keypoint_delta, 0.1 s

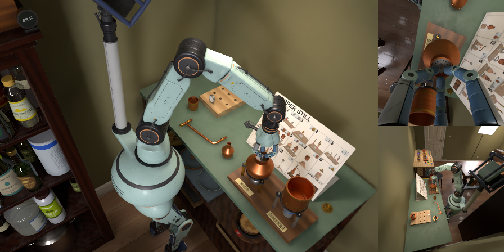R 305 1070 791, 1 100 -2, 91 0 42, 15, tips 0 -14 146, 13 7 146, -14 8 147. Base. Camera 2157, 0 75 66, 100 0 0

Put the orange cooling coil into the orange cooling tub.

R500496500496499498504499502t500498500i500500500m500500500 B500500500
